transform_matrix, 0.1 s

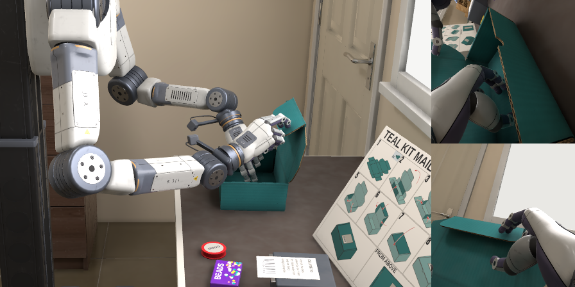R 523 -95 179, 70 63 -34, 45 -3 89, 51, tips 15 17 124, 23 78 125, 7 88 126, -10 40 66, -21 40 59. L 482 32 19, 39 -3 -92, -8 100 -6, 44, tips 15 -17 124, 24 -76 125, 6 -76 126, -10 -40 66, -21 -39 59. Base. Camera 239 -1583 720, 9 93 -35, 100 -8 3
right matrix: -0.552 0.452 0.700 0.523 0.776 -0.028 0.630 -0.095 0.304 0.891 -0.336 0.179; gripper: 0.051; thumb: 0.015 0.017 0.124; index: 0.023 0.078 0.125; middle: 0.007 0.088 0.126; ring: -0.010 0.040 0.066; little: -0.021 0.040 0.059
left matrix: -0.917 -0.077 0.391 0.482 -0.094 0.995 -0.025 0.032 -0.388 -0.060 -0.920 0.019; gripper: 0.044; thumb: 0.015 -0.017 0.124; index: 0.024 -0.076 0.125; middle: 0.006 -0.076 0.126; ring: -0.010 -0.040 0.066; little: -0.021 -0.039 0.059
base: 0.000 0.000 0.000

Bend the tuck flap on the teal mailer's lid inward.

right matrix: -0.547 0.471 0.692 0.519 0.777 -0.022 0.630 -0.093 0.312 0.882 -0.353 0.178; gripper: 0.043; index: 0.023 0.076 0.125; middle: 0.006 0.073 0.124
left matrix: -0.923 -0.081 0.375 0.481 -0.099 0.995 -0.029 0.033 -0.371 -0.064 -0.926 0.010; thumb: 0.022 -0.018 0.124; index: 0.024 -0.077 0.125; ring: -0.010 -0.040 0.065
